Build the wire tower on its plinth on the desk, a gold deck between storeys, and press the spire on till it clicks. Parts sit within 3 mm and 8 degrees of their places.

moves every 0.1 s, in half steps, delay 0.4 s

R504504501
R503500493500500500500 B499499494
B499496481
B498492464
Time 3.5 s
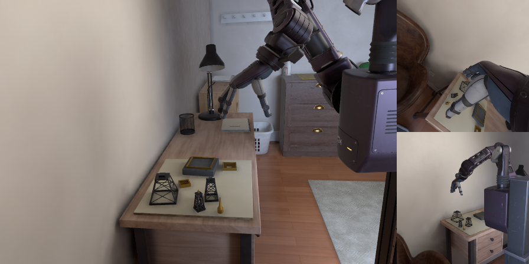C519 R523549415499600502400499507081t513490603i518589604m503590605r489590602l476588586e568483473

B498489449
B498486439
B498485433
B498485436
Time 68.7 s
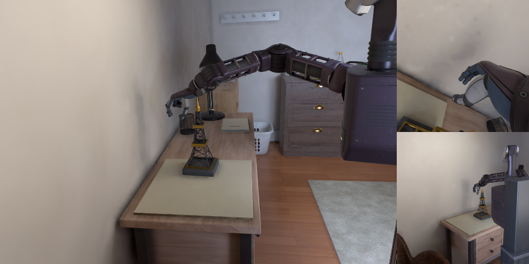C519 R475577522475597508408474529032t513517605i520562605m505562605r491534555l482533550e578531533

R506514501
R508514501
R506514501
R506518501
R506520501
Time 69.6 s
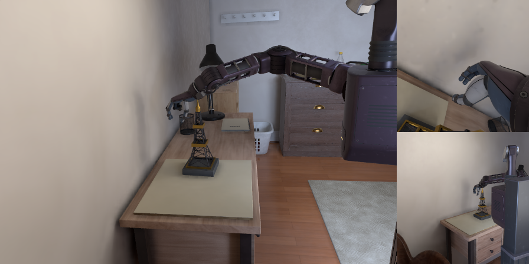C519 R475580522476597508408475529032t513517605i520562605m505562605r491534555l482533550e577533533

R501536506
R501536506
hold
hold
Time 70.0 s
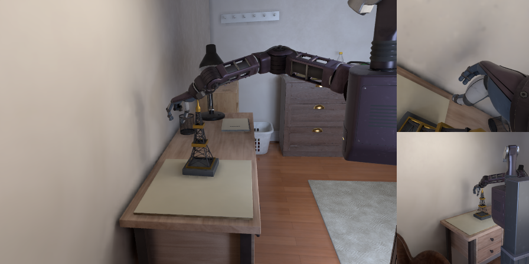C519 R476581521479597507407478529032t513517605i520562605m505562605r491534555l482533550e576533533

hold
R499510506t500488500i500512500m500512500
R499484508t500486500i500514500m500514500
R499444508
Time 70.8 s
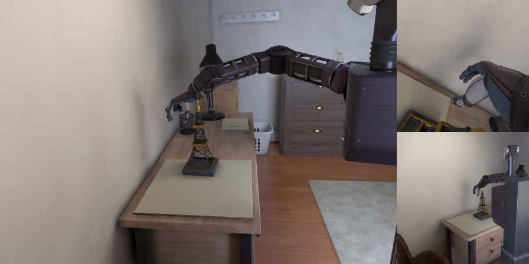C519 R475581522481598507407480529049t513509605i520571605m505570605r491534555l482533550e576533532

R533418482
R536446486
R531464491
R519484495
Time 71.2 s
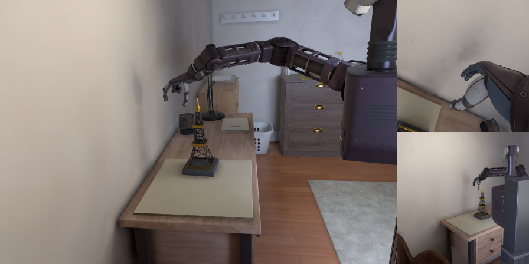C519 R475561522476597508408474529060t513503605i520576605m505576605r491534555l482533550e579524532

hold
hold
hold
hold
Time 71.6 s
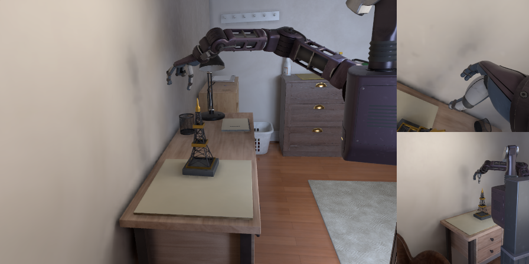C519 R481547518475597508408474529060t513503605i520576605m505576605r491534555l482533550e583518532

hold
R508504501
hold
hold
hold
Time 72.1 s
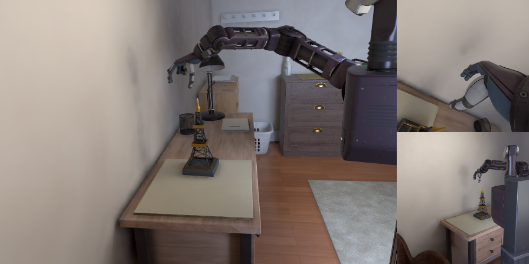C519 R481546518475597508408474529060t513503605i520576605m505576605r491534555l482533550e584517532

hold
hold
hold
hold
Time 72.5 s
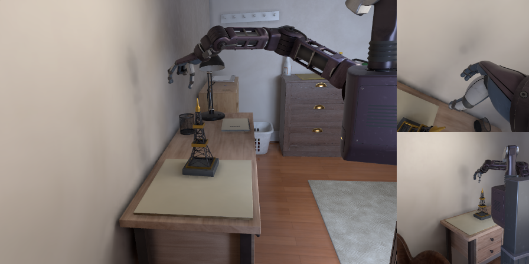C519 R481547518475597508408474529060t513503605i520576605m505576605r491534555l482533550e584517532

hold
hold
hold
hold
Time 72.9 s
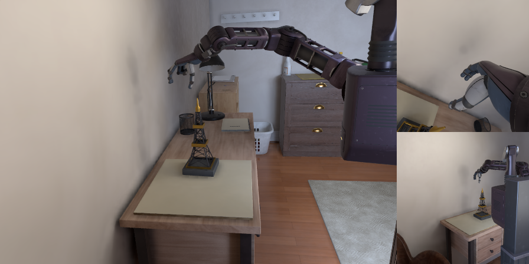C519 R481547518475597508408474529060t513503605i520576605m505576605r491534555l482533550e584517532

hold
hold
hold
hold
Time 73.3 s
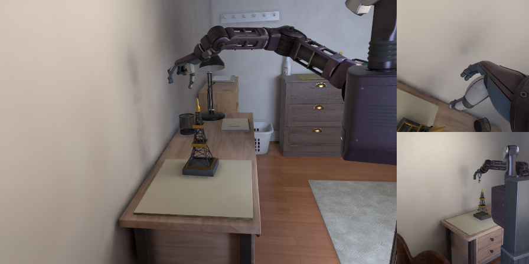C519 R481547518475597508408474529060t513503605i520576605m505576605r491534555l482533550e584517532

done
